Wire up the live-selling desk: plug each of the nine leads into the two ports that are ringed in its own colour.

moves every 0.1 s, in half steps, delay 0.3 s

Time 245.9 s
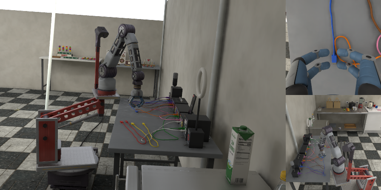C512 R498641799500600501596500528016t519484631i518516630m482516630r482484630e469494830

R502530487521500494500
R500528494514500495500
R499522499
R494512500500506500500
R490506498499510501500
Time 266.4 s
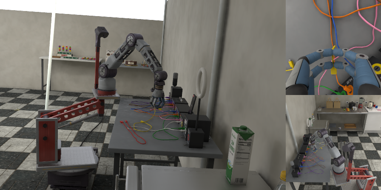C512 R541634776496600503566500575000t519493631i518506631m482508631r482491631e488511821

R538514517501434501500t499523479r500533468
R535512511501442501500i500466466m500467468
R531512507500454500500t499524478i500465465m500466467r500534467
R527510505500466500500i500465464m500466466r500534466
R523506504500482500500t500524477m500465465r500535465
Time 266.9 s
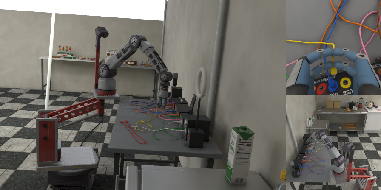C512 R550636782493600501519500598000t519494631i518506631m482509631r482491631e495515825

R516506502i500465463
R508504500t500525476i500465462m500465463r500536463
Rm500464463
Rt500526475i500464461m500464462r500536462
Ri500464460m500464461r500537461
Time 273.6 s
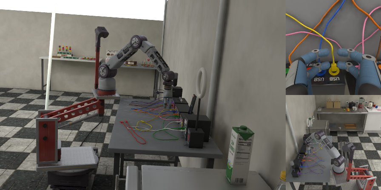C512 R557632783505600501499499600016t519484630i518516631m482516631r482484631e492511826

R385484501
R384484499
R390484500
R397486498
R412488500
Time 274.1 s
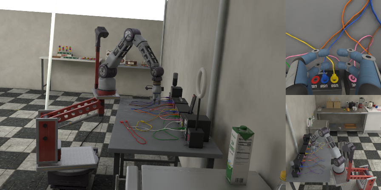C512 R532627783506600501499499600016t519484630i518516631m482516631r482484631e476499829

R431490499
R456494500
hold
hold
hold
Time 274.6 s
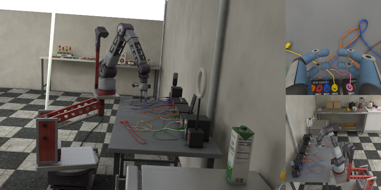C512 R509624782506600501499499600016t519484630i518516631m482516631r482484631e464492831

hold
hold
hold
B500499500
B499495500
B497490500
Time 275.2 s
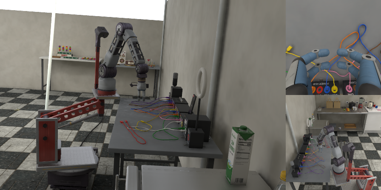C512 R508624782505600501499499600016t519484630i518516631m482516631r482484631e464492831

B496485500
B495480500
B493475500
B492470500
B491465500
B490461500
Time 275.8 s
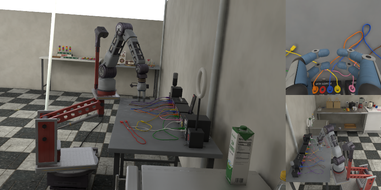C512 R508624776505600501499499600016t519484630i518516631m482516631r482484631e464492823

B488456500
B487452501
B486448501
B486444500
B484440500
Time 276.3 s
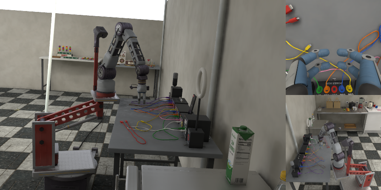C512 R509624756505600501499499600016t519484630i518516631m482516631r482484631e464492802

B483437500
B482434501
B482432500
B481429500
B481427500
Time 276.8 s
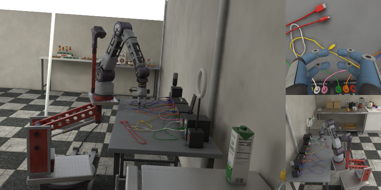C512 R509624726505600501499499600016t519484630i518516631m482516631r482484631e465492771

B480425501
B480424501
B479423500
B479422500
B479421500
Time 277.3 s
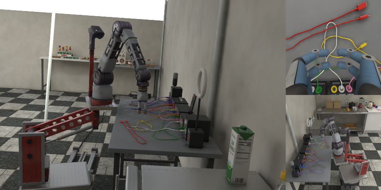C512 R510624688505600501499499600016t519484630i518516631m482516631r482484631e466492733

B479421501
B479422501
B479422501
B479423500
B480424500
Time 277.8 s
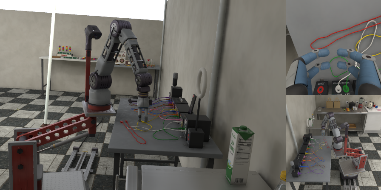C512 R511624648505600501499499600016t519484630i518516631m482516631r482484631e466492692

B481427500
B480429500
B481431500
B482433501
B483436501
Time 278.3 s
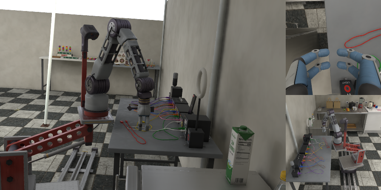C512 R512624609505600501499499600016t519484630i518516631m482516631r482484631e467492653

B484440500
B485443500
B485447500
B486451501
B488455500
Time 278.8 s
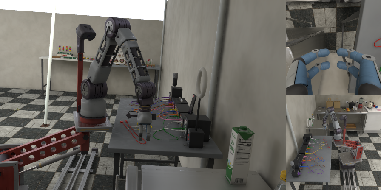C512 R512624575505600501499499600016t519484630i518516631m482516631r482484631e468492621

B489459500
B490464500
B492469500
B493474500
B494479500
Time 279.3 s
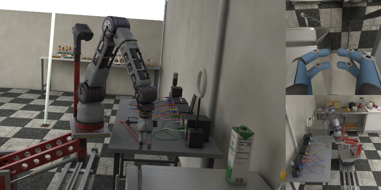C512 R512624551505600501499499600016t519484630i518516631m482516631r482484631e468492598

B495484500
B497489500
B499494500
hold
hold
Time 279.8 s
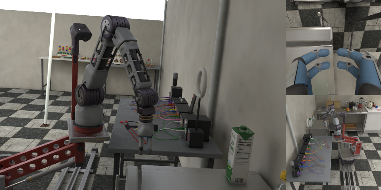C512 R513624540505600501499499600016t519484630i518516631m482516631r482484631e468492587

hold
hold
E503500
E517502
E544507
E578512
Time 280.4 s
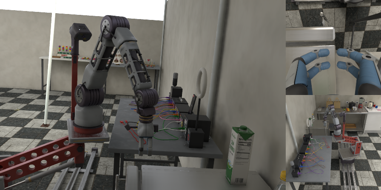C512 R513624539505600501499499600016t519484630i518516631m482516631r482484631e468492587

E611517
E638521
E656523
E662524
E656523
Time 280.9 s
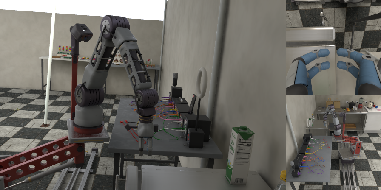C512 R513624539505600501499499600016t519484630i518516631m482516631r482484631e468492587

E639521
E612517
E576512
hold
hold
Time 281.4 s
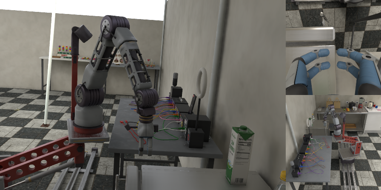C512 R513624539505600501499499600016t519484630i518516631m482516631r482484631e468492587

hold
hold
hold
hold
hold
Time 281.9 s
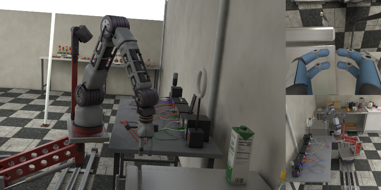C512 R513624539505600501499499600016t519484630i518516631m482516631r482484631e468492587

R501502517500494500500t500498500i500502500m500502500r500498500
R503502537500486500500
R504502559500478500500
R505504573500472500500
R508506591500466500500
R510506602499462502500
R509506608499460502500
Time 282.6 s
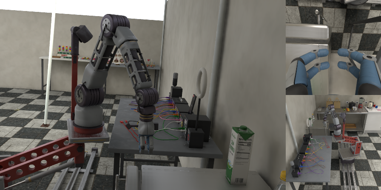C512 R513624549505600502485499599020t519482630i518518631m482518631r482482631e468490592

R510506610502460501500
R514506607502462501500
R518508605500462500500
R520508606500460500500
R521508607502460501500
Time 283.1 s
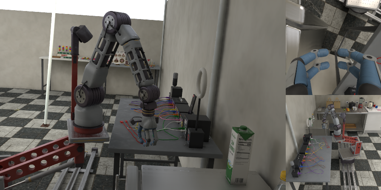C512 R516626576503600502453499588020t519482630i518518631m482518631r482482631e469486605

R526506607502460501500
R526508607502460501500
R527508610500460500500
R525508613500462500500
R518508616501462498500
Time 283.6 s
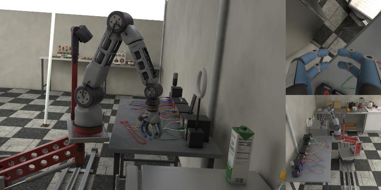C512 R521628603501600502426499567020t519482630i518518631m482518631r482482631e473485616

R512508618501462498500
R503508619502460501500
R495508619502460501500
R490510616500460500500
R488510612500462500500
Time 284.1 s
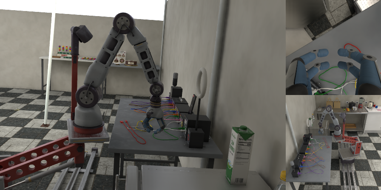C512 R525630632500600502408500538020t519482630i518518631m482518631r482482631e477486630

R489510610500462500500
R492510610502460501500
R494510609502460501500
R495512607502460501500
R498512607501460498500
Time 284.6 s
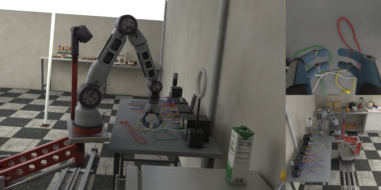C512 R522632660500600501400500505020t519482630i518518631m482518631r482482631e478488644

R501514606501460498500
R504512608500462500500
R504514608500462500500
R506516609500462500500
R506516605502462501500
